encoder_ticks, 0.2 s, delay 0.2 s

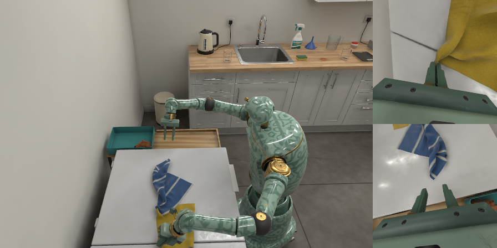R joints 102 32 -66 68 -104 98 -84, 665 -133 173, 10 61 -79, 99 -4 9, 38. L joints 114 66 -98 75 -111 65 -96, 682 500 108, 58 1 -82, -82 -1 -58, 2. Torso joints 182. Base. Camera 560 1096 1238, 0 -79 -61, -100 1 -1
3209,2415,1296,2820,860,3167,1095,38,3347,2799,932,2904,785,2784,961,2,182,0,0,2048

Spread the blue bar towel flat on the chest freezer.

3237,2317,1248,2923,733,3207,1379,38,3345,2798,932,2902,786,2783,960,1,183,0,0,2048
